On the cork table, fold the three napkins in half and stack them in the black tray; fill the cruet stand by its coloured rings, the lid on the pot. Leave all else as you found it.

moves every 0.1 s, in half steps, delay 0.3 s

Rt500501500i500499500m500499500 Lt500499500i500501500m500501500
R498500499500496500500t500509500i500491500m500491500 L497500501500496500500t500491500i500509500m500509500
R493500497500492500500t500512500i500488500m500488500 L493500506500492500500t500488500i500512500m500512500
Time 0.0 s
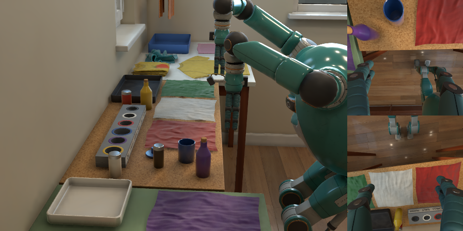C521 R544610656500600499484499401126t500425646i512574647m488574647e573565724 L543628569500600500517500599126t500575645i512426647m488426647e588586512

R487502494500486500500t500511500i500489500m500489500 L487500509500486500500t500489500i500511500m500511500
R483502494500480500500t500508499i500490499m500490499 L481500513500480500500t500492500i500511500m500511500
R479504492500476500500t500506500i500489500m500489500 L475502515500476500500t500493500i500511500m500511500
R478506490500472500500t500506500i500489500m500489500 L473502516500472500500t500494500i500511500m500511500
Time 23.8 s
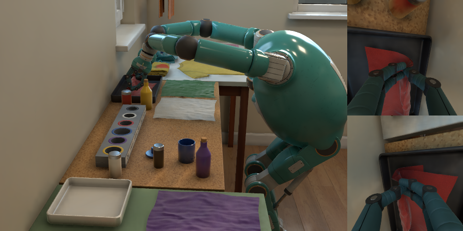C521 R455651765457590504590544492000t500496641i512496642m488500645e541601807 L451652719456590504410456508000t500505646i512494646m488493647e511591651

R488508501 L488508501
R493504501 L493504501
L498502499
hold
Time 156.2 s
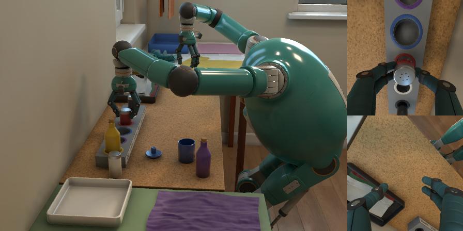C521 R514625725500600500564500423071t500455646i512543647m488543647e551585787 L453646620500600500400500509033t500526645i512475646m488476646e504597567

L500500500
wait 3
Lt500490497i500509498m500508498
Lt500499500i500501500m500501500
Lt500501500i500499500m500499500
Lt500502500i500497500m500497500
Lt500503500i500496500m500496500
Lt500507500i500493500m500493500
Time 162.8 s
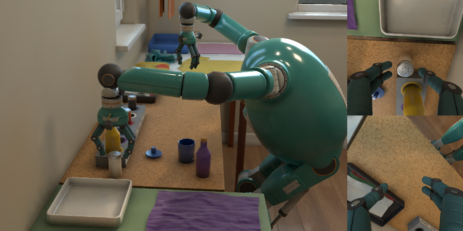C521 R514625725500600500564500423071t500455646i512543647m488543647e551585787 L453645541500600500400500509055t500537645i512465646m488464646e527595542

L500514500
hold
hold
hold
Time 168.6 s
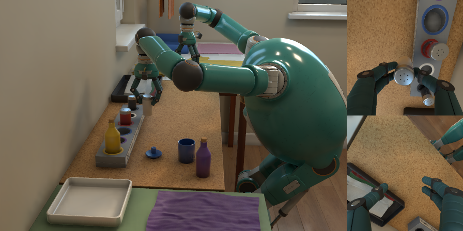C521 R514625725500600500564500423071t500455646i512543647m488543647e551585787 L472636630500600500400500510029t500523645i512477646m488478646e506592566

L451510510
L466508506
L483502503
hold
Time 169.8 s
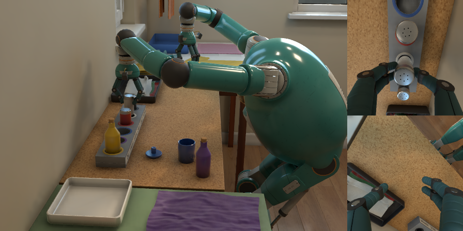C521 R514625725500600500564500423071t500455646i512543647m488543647e551585787 L455639639500600500400500509029t500523645i512477646m488478646e498595580

L500510500
L500510500
L500510500
L500510500
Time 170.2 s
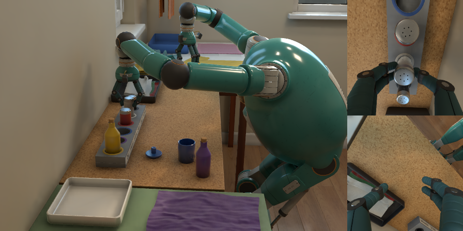C521 R514625725500600500564500423071t500455646i512543647m488543647e551585787 L455642639500600500400500509029t500523645i512477646m488478646e498596580

L500510500
L500510500
L500510500
L500510500
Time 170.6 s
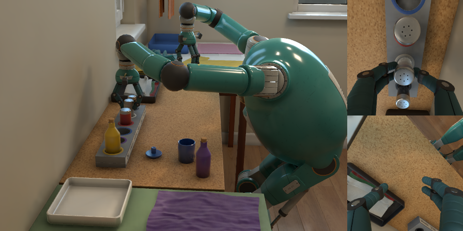C521 R514625725500600500564500423071t500455646i512543647m488543647e551585787 L455644639500600500400500509029t500523645i512477646m488478646e498597579

L500510500
L500510500
L500500500
hold
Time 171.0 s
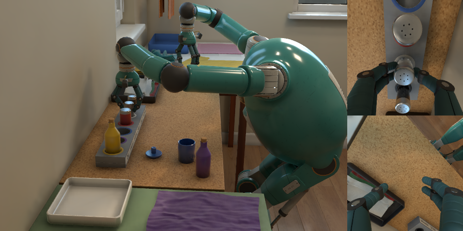C521 R514625725500600500564500423071t500455646i512543647m488543647e551585787 L455646639500600500400500509029t500523645i512477646m488478646e498598579

hold
hold
hold
hold
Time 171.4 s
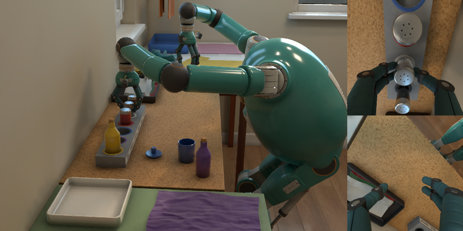C521 R514625725500600500564500423071t500455646i512543647m488543647e551585787 L455646639500600500400500509029t500523645i512477646m488478646e498598579

Lt500484495i500514496m500513496
Lt500493498i500506498m500506498
Lt500501500i500499500m500499500
Lt500501500i500498500m500498500
Lt500502500i500497500m500497500
Lt500503500i500496500m500496500
Lt500510500i500491500m500489500
hold
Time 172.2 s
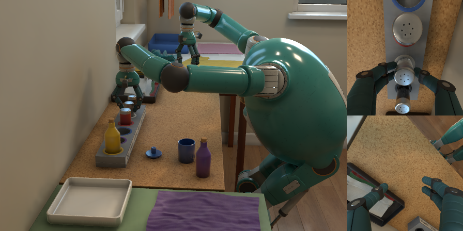C521 R514625725500600500564500423071t500455646i512543647m488543647e551585787 L455646639500600500400500509033t500526645i512475646m488476646e498598579

Lm500493500
hold
hold
hold
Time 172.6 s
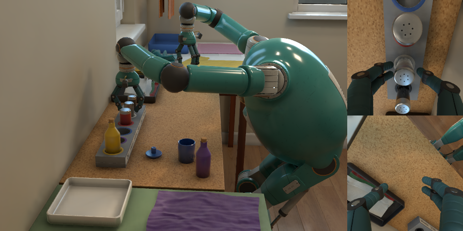C521 R514625725500600500564500423071t500455646i512543647m488543647e551585787 L455646639500600500400500509050t500534645i512467646m488467646e498598579

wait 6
L500488500t500506500i500494500m500494500
L503472499t500513500i500487500m500488500
L504456500499500502500
L509448495
L525458481i500497500
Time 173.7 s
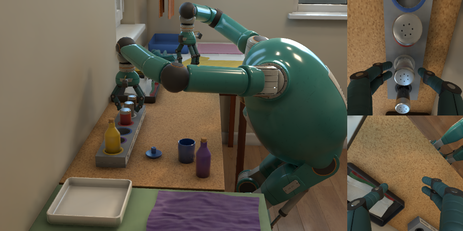C521 R514625725500600500564500423071t500455646i512543647m488543647e551585787 L455645639500600500400500509055t500537645i512465646m488464646e498598579

L544472463
L554484452
L553492448
L551498444
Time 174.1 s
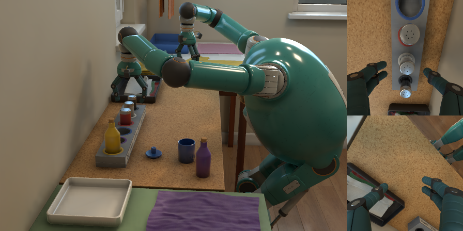C521 R514625725500600500564500423071t500455646i512543647m488543647e551585787 L457636637499600500400499509077t500548645i512453646m488454646e499594578

L549500444
L546500440
L543500438
L541502437
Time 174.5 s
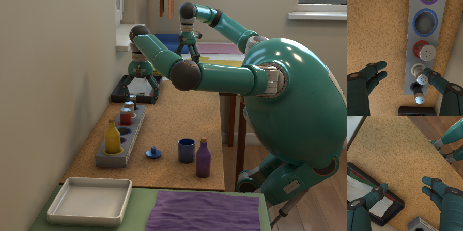C521 R514625725500600500564500423071t500455646i512543647m488543647e551585787 L469634626499600500400499509078t500548645i512453646m488454646e507593564

L537502436
L535502435
L535502435
L535504435
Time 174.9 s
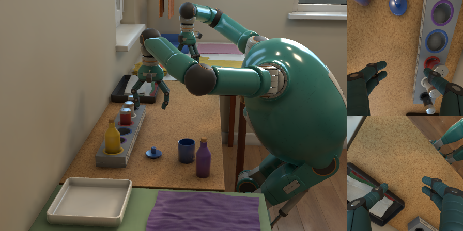C521 R514625725500600500564500423071t500455646i512543647m488543647e551585787 L478634613499600500400499509078t500548645i512453646m488454646e517592551

L535504435
L535504435
L535504435
L537504436
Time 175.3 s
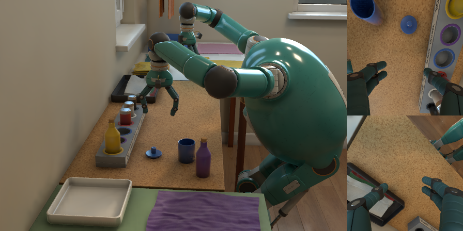C521 R514625725500600500564500423071t500455646i512543647m488543647e551585787 L486634598499600500400499509078t500548645i512453646m488454646e531590540

L539506437
L543510438
L543512443e577492488
L540514448
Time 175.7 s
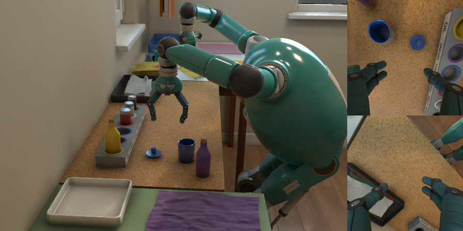C521 R514625725500600500564500423071t500455646i512543647m488543647e551585787 L494635584499600500400499509078t500548645i512453646m488454646e548587533

L535516455
L530516465
L520510476
L510506487
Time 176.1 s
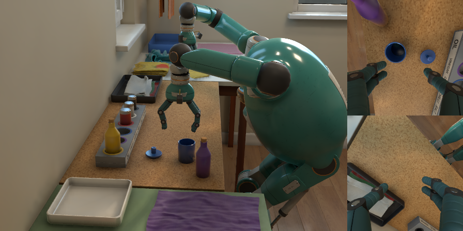C521 R514625725500600500564500423071t500455646i512543647m488543647e551585787 L503638571499600500400499509078t500548645i512453646m488454646e565584530

hold
hold
hold
L500506500
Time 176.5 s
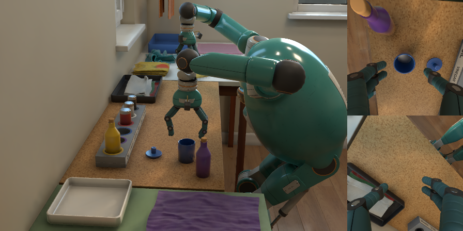C521 R514625725500600500564500423071t500455646i512543647m488543647e551585787 L507640566500600500400500509078t500548645i512453646m488454646e573583530

L499512497
L499520497
L499526497
L501530498
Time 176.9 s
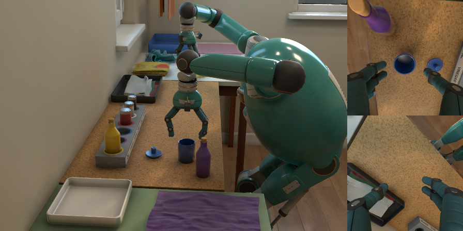C521 R514625725500600500564500423071t500455646i512543647m488543647e551585787 L507641566500600500400500509078t500548645i512453646m488454646e573583530

L501530498
L498524499
L498516499
L500508500
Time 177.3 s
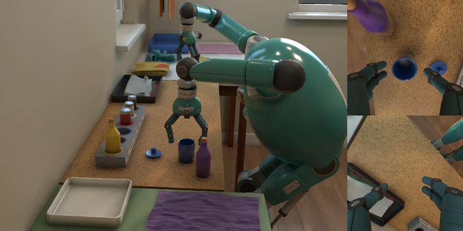C521 R514625725500600500564500423071t500455646i512543647m488543647e551585787 L507647565500600500400500509078t500548645i512453646m488454646e573583530

hold
hold
hold
Lt500494500i500505500m500505500
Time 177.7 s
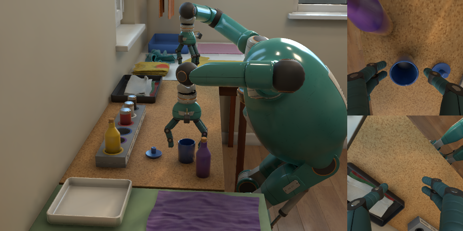C521 R514625725500600500564500423071t500455646i512543647m488543647e551585787 L507650565500600500400500509078t500548645i512453646m488454646e573583531

hold
Li500505500m500505500
Lt500495500i500505500m500505500
Lt500495500i500505500m500505500
Lt500495500i500505500m500505500
Lt500495500i500505500m500505500
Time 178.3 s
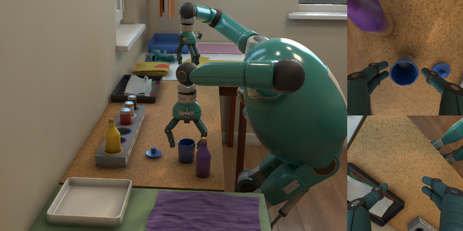C521 R514625725500600500564500423071t500455646i512543647m488543647e551585787 L507650565500600500400500509068t500543645i512457646m488458646e573583531

Lt500495500i500505500m500505500
Lt500495500i500505500m500505500
Lt500495500i500505500m500505500
Lt500501500i500500501m500501500
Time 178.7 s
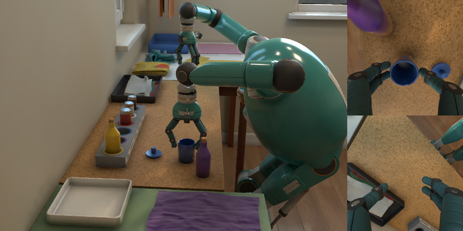C521 R514625725500600500564500423071t500455646i512543647m488543647e551585787 L507650565500600500400500509057t500537645i512463646m488463646e573583531

Lt500493499i500505499m500505499
Lt500485497i500511498m500510498
Lt500479495i500515497m500515497
Li500515497
Lt500480494i500517496m500517496
hold
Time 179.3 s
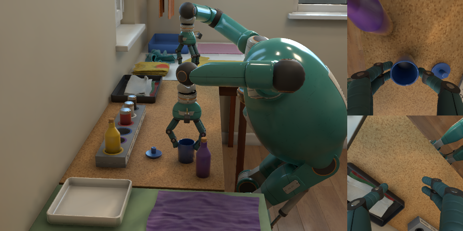C521 R514625725500600500564500423071t500455646i512543647m488543647e551585787 L507650565500600500400500509049t500533645i512467647m488467646e573583531

hold
Lm500516497
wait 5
L500488500
L500476500e499508497
L496462503
L491452509
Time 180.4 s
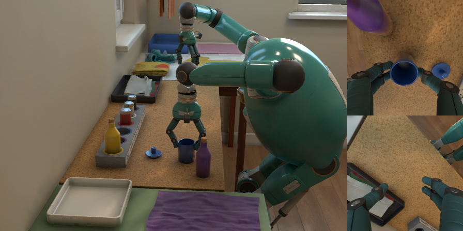C521 R514625725500600500564500423071t500455646i512543647m488543647e551585787 L507650565500600500400500509047t500532645i512467646m488468646e573583531

L478454523499500497500
L464464534
L454476540
L451484543
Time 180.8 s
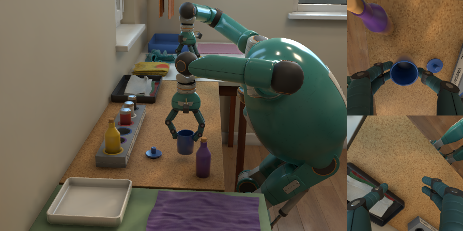C521 R514625725500600500564500423071t500455646i512543647m488543647e551585787 L506641566500600500400500509047t500532645i512467646m488468646e572584530

L450490545
L450494545
L448496544
L446498543
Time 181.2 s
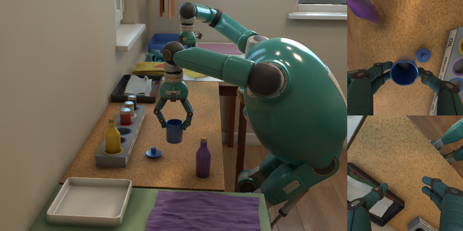C521 R514625725500600500564500423071t500455646i512543647m488543647e551585787 L496636575501600499400501509047t500532645i512467646m488468646e557585531

L446500543
L447500541
L447500541
L445500541
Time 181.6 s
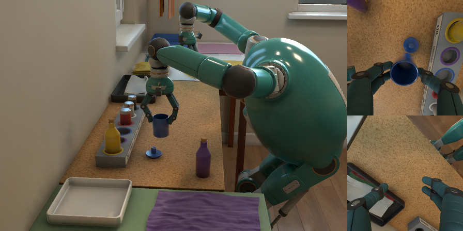C521 R514625725500600500564500423071t500455646i512543647m488543647e551585787 L485635585501600499400501509047t500532645i512467646m488468646e541588536

L443500537e447504537
L443500533e451502539
L439500526e453510538
L437504521
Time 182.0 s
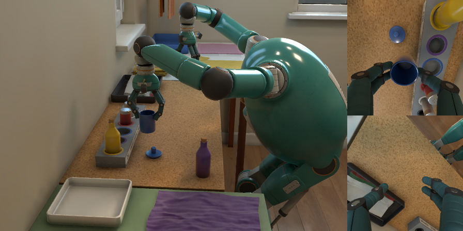C521 R514625725500600500564500423071t500455646i512543647m488543647e551585787 L473636594501600499400501509047t500532645i512467646m488468646e527592543

L442508515
L448512511
L459510507
L471508504
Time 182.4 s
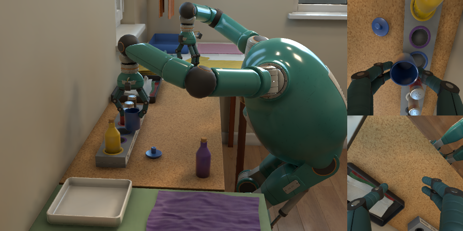C521 R514625725500600500564500423071t500455646i512543647m488543647e551585787 L460636600501600499400501509047t500532645i512467646m488468646e516593552

L486504502
hold
hold
hold
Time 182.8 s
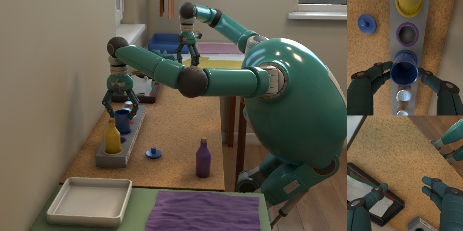C521 R514625725500600500564500423071t500455646i512543647m488543647e551585787 L452638601501600499400501509047t500532645i512467646m488468646e510595558

L500502500501500503500
L498504499
L498508499502500501500
L500510500
L502510501
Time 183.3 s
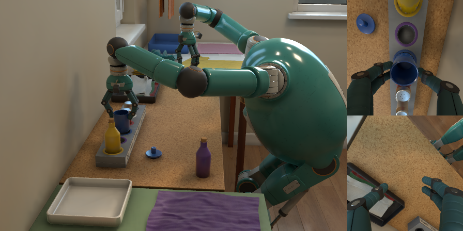C521 R514625725500600500564500423071t500455646i512543647m488543647e551585787 L451639601500600500400500509047t500532645i512467646m488468646e510595558

L500508500
L500508500
L500510500
L500510500
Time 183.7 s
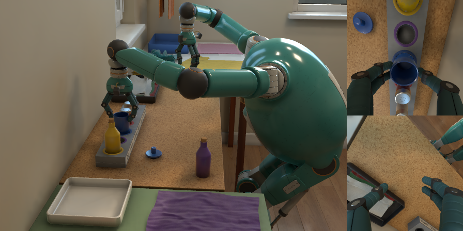C521 R514625725500600500564500423071t500455646i512543647m488543647e551585787 L451641601500600500400500509047t500532645i512467646m488468646e511596557

L500510500
L500510500
L500510500
L500510500
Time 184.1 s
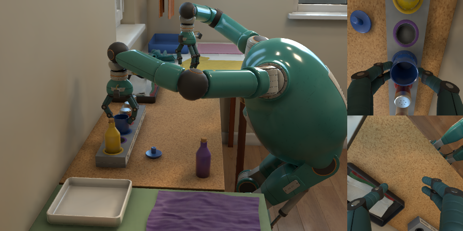C521 R514625725500600500564500423071t500455646i512543647m488543647e551585787 L451643601500600500400500509047t500532645i512467646m488468646e511597557

L500508500
L500508500
L500510500
L500500500
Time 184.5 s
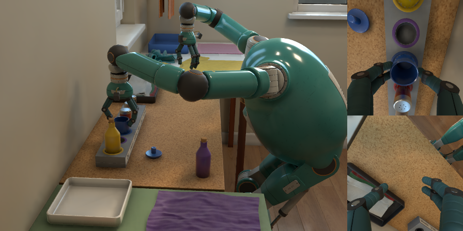C521 R514625725500600500564500423071t500455646i512543647m488543647e551585787 L451645601500600500400500509047t500532645i512467646m488468646e511598557

hold
hold
hold
hold
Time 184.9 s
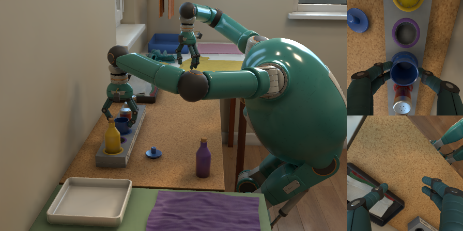C521 R514625725500600500564500423071t500455646i512543647m488543647e551585787 L451645601500600500400500509047t500532645i512467646m488468646e511598557

hold
Lt500483495i500514497m500514497
Lt500493498i500506499m500506499
Lt500501500i500499500m500499500
Lt500502500i500498500m500498500
Lt500502500i500497500m500497500
Lt500503500i500496500m500496500
Lt500509500i500492500m500492500
Lt500508500i500494500
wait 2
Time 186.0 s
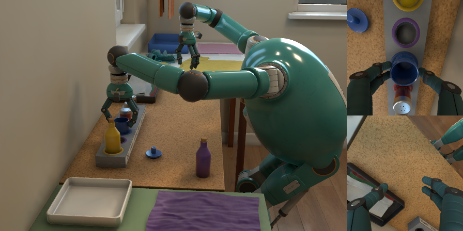C521 R514625725500600500564500423071t500455646i512543647m488543647e551585787 L451646601500600500400500509054t500535645i512464646m488465646e511598557

hold
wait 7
L502488501
L502472501
L504456502
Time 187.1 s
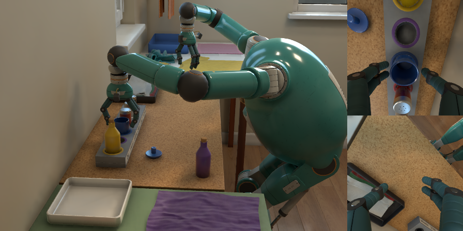C521 R514625725500600500564500423071t500455646i512543647m488543647e551585787 L451646601500600500400500509068t500543645i512458646m488458646e511598557

L510448498
L531454486
L550466473
L561478465
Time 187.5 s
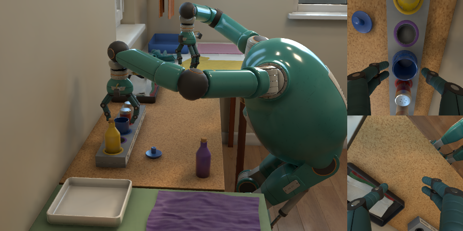C521 R514625725500600500564500423071t500455646i512543647m488543647e551585787 L452640601500600500400500509068t500543645i512458646m488458646e511596557

L563486461
L562488458
L559488455
L556490451
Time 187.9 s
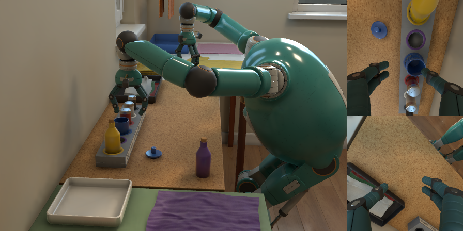C521 R514625725500600500564500423071t500455646i512543647m488543647e551585787 L461632596499600500400499509068t500543645i512458646m488458646e517593551

L553490450
L552490447
L549492444
L547494443
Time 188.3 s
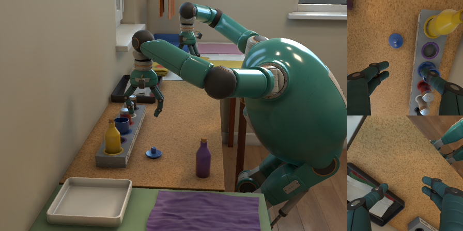C521 R514625725500600500564500423071t500455646i512543647m488543647e551585787 L474630586499600500400499509068t500543645i512458646m488458646e530590541

L547494443498500499500
L549494444
L548494445
L549496444e570494489
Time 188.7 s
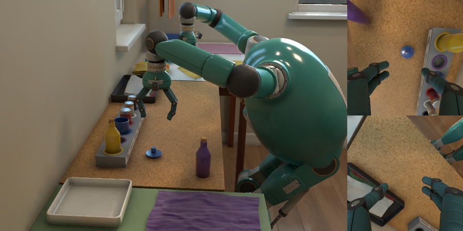C521 R514625725500600500564500423071t500455646i512543647m488543647e551585787 L485628574499600501400499509068t500543645i512458646m488458646e546587534

L549498444
L552498447
L555500449
L554502451
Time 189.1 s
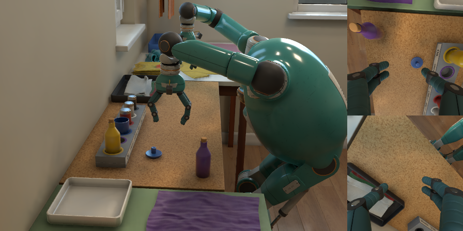C521 R514625725500600500564500423071t500455646i512543647m488543647e551585787 L495627562500600500400500509068t500543645i512458646m488458646e561584531

L555504453
L554506457e564506506
L547504461e555510506
L536504471
